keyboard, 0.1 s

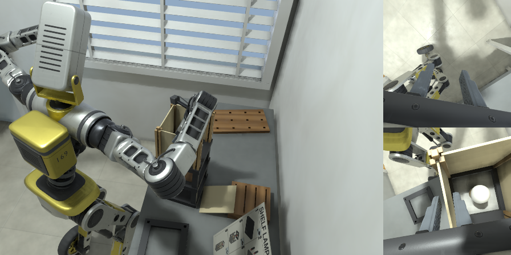R -11 853 804, -40 91 14, 32 0 95, 22. L -503 890 1226, -1 100 -1, 90 1 44, 46. Base. Camera 1245, 3 70 71, 100 -5 0

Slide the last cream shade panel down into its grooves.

R> d1 r14 s1
